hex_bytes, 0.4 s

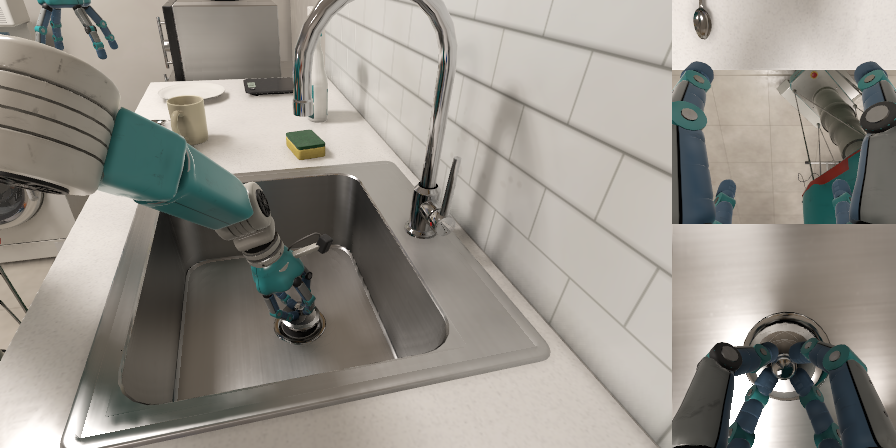R -53 498 503, 35 93 8, -54 27 -80, 18, tips 0 -16 123, 15 0 123, 0 16 123, -15 0 124. L -510 160 870, 0 100 0, 85 0 -52, 126, tips 0 73 123, 73 0 123, 0 -73 123, -73 0 123. Camera 540, 1 55 84, 100 -2 0

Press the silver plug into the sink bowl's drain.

7E38548BE7FC7F6818FA9800800800800800800800800800800800800800800800800800800000800800800800800800800800800800800800
